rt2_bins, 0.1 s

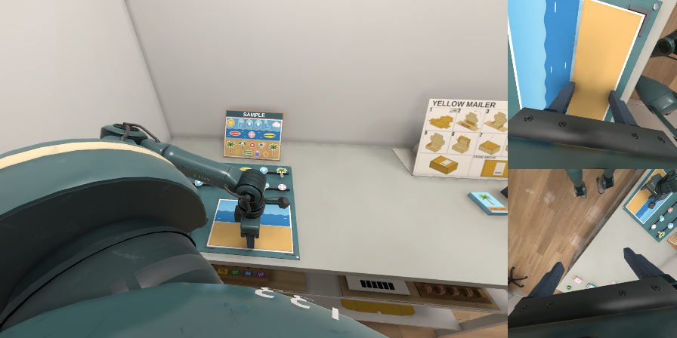R 407 -85 505, 0 0 -100, 0 100 0, 110. L 295 273 18, -1 0 -100, -77 -64 1, 62. Base. Head 45 42. Camera 88 59 548, 53 52 -67, 71 -71 0

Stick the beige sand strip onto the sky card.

0 128 128 128 128 128 128 0 128 128 127 128 128 128 110 128 128 128 128 128
